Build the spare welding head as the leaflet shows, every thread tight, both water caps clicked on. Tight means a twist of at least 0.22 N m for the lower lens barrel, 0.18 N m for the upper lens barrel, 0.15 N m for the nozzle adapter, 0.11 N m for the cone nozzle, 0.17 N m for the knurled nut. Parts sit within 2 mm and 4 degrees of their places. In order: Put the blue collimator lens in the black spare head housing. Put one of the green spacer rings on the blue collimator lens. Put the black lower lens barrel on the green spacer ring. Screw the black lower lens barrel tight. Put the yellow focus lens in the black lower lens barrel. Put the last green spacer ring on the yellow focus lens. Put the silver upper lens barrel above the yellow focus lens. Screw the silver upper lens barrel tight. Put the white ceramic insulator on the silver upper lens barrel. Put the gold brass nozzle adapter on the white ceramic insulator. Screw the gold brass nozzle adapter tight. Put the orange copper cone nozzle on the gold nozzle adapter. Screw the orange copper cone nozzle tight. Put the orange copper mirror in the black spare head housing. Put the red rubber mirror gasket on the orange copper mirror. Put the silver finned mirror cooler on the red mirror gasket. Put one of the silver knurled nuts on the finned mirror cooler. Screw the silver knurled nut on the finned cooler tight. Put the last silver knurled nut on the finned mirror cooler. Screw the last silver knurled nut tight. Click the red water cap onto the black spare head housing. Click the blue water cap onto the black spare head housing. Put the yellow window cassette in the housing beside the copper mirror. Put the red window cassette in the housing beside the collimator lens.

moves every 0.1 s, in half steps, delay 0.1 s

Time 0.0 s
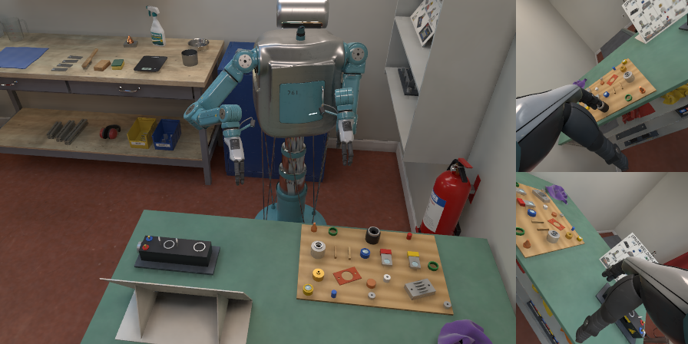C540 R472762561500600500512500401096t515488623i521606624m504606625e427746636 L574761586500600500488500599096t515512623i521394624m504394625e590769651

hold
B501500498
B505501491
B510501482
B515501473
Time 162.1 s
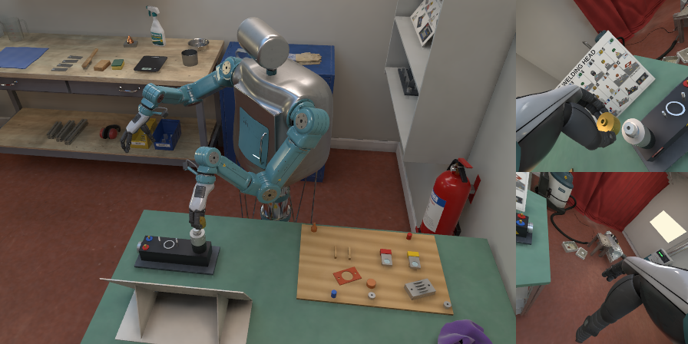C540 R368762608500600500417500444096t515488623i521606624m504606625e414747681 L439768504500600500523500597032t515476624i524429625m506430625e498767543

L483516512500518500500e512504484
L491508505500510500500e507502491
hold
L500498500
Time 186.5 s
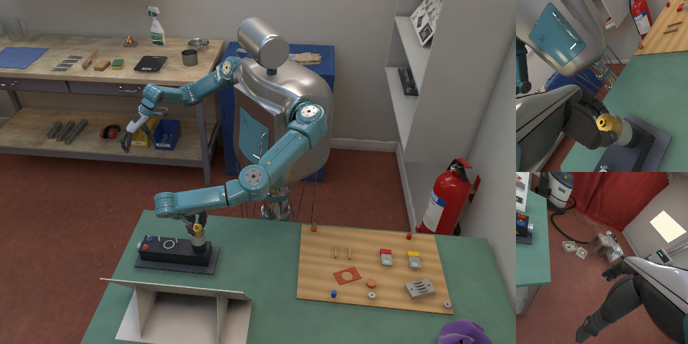C540 R368762608500600500417500444096t515488623i521606624m504606625e414746681 L436780506501600500451500413032t517477624i524431625m507430625e487724500

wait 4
L500500500
hold
hold
Lt498478494
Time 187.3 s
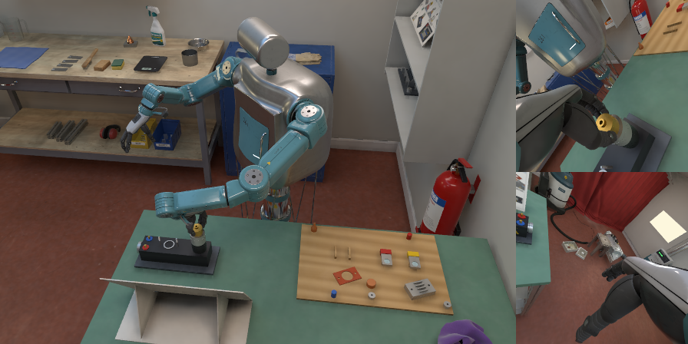C540 R368762608500600500417500444096t515488623i521606624m504606625e414746682 L436780506501600500451500413032t516477624i524431625m507430625e487724500

L499500502500498500500t499487497i499506499m500506498
L496500502500496500500t500498500i500501500m500501500
L496500502500492500500t501501500i500499500m500499500
L496500502500484500500t501501500i500499500m500499500
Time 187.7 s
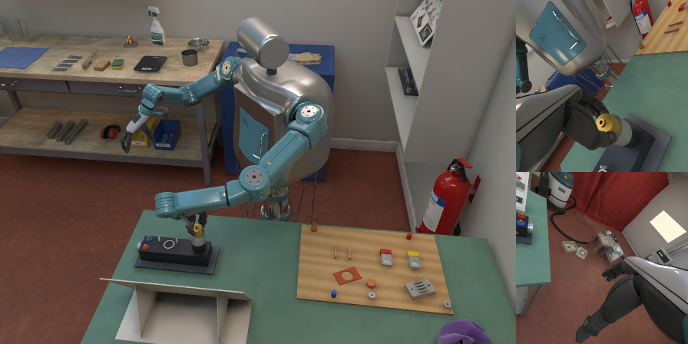C540 R368762608500600500417500444096t515488623i521606624m504606625e414746682 L436780506501600500452500412033t515477625i524431626m507429626e487724500

L499500502500468500500t500502500i500498500m500498500
L500500500499440502500t500502500i500498500m500498500
L501500498499414502500t500503500i500497500m500497500
L501500498500398500500e599522451
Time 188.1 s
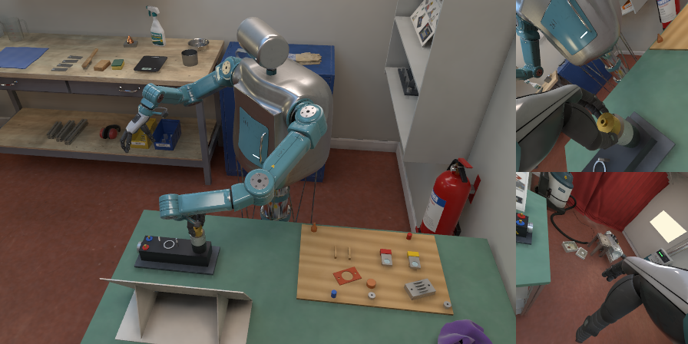C540 R368762608500600500417500444096t515488623i521606624m504606625e414746682 L435780506500600499476499403038t516480625i524428626m507427626e493726496

L500500500502390501500
L500500500502388501500t499500500
L501500498500390503500
L502500501500396503500
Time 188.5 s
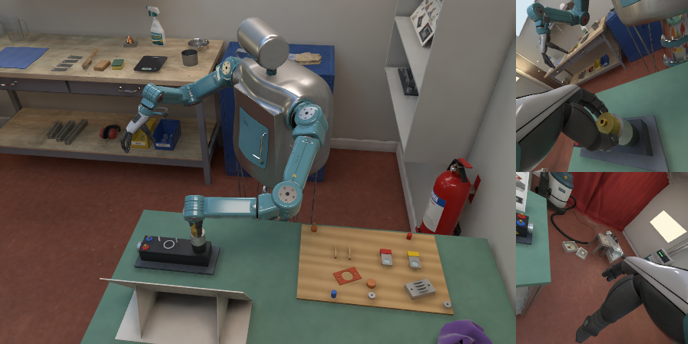C540 R368762608500600500417500444096t515488623i521606624m504606625e414747682 L435780506501600499551498414042t516482625i524426626m507425626e514730486

L502500501502400501500
L502500501502404501500t500499500
L499500502499406502500
L499500502499402502500
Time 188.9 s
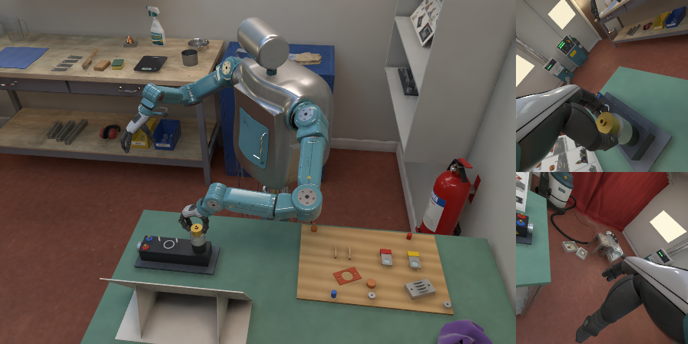C540 R368762608500600500417500444096t515488623i521606624m504606625e414747682 L435780506501600499596499471042t515482625i524426626m507425626e528730484

L499498502500394503500
L498500499499390502500
L498500499500388500500
L498500499500386500500
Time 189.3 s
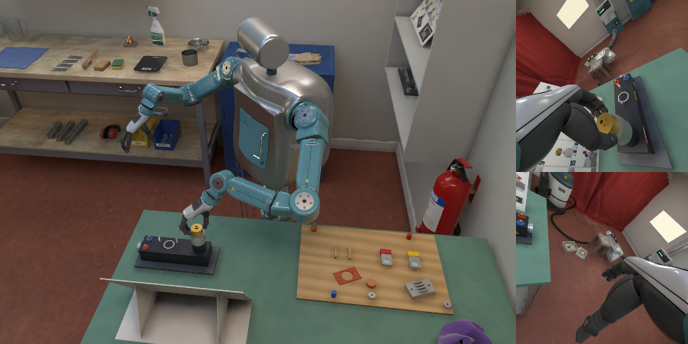C540 R368762608500600500417500444096t515488623i521606624m504606625e414747681 L435780506501600500590500544041t515481625i524426626m507425626e524737487

L500500500498386499500
L502500501497416498500
L502500501497460498500
hold
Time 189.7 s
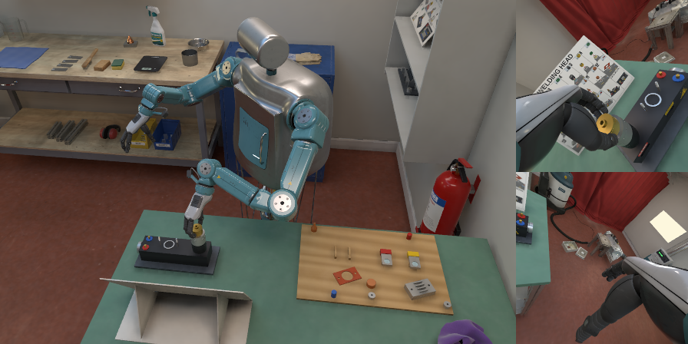C540 R368762608500600500417500444096t515488623i521606624m504606625e414747681 L435780506500600500536500593041t515481625i524426626m507425626e509746498

L502502501
hold
hold
hold
